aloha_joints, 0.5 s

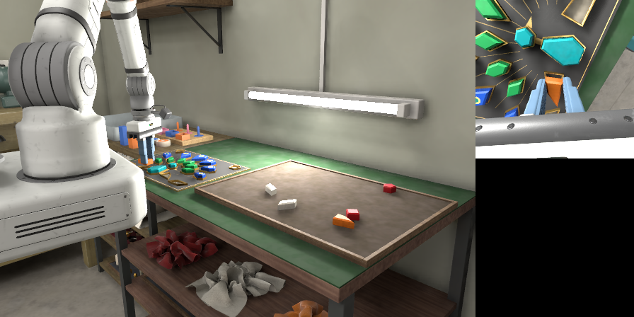R joints -54 43 114 0 24 -68, 347 388 40, 0 0 -100, -85 -53 0, 23. Torso joints 508. Base. Camera -53 -733 355, 53 81 -27, 83 -55 -3
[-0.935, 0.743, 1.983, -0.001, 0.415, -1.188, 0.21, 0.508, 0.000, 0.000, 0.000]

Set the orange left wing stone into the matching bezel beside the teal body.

[-0.937, 0.783, 1.972, -0.012, 0.388, -1.172, 0.12, 0.508, 0.000, 0.000, 0.000]
